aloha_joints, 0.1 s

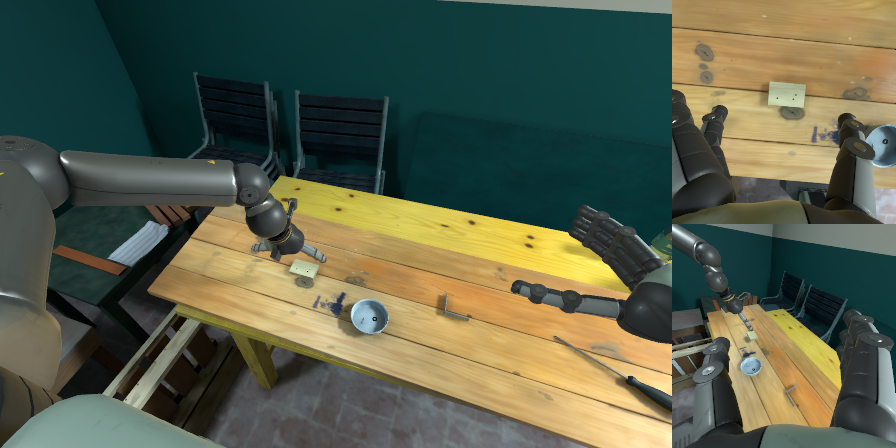R joints -8 53 21 136 -46 10 148, 483 -178 407, 56 81 -16, 82 -53 21, 126, tips 0 -75 145, 23 74 147, 0 74 147, -23 74 147. L joints 89 55 -109 108 -56 -27 -131, 577 294 127, 41 4 -91, 2 -100 -3, 126, tips 0 76 145, 23 -103 129, 0 -74 147, -23 -103 129. Torso joints 788. Camera 131 26 737, 67 23 -71, 32 -95 0
[1.553, 0.960, -1.904, 1.888, -0.985, -0.473, -2.293, 1.00, 0.000, 0.076, 0.145, 0.023, -0.103, 0.129, 0.000, -0.074, 0.147, -0.023, -0.103, 0.129, -0.142, 0.930, 0.359, 2.374, -0.809, 0.172, 2.576, 1.00, 0.000, -0.075, 0.145, 0.023, 0.074, 0.147, 0.000, 0.074, 0.147, -0.023, 0.074, 0.147, 0.788]

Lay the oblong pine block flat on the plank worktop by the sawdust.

[1.517, 0.941, -1.913, 1.846, -0.937, -0.479, -2.333, 0.98, 0.000, 0.071, 0.145, 0.023, -0.103, 0.129, 0.000, -0.069, 0.147, -0.023, -0.103, 0.129, -0.141, 0.931, 0.358, 2.373, -0.809, 0.172, 2.577, 1.00, 0.000, -0.075, 0.145, 0.023, 0.074, 0.147, 0.000, 0.074, 0.147, -0.023, 0.074, 0.147, 0.788]
